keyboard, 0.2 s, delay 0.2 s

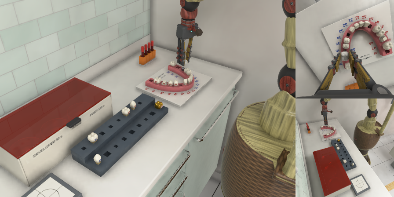R 182 613 1197, -1 100 0, -82 -1 -57, 29. Camera 710, 0 58 82, 100 0 0

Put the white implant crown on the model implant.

> x28
